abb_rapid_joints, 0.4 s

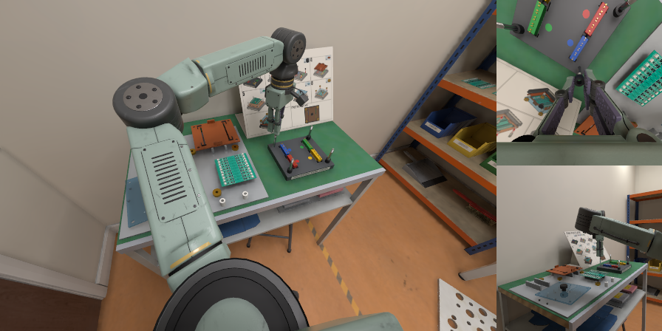R joints -23 110 86 86 71 95 75, 734 -212 114, 0 0 -100, -64 77 0, 15. Torso joints 555. Base. Camera 233 -15 503, 66 -13 -74, -19 -98 0
MoveAbsJ [-22.6,109.6,86.2,86.0,70.7,94.8,75.0], vmax, fine, tool0;
g_MoveTo 15.5;
Set_torso [555.5];
Set_base [0.0,0.0,0.0];

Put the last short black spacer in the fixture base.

MoveAbsJ [-23.0,108.3,87.2,87.4,71.8,93.4,74.5], vmax, fine, tool0;
g_MoveTo 12.3;
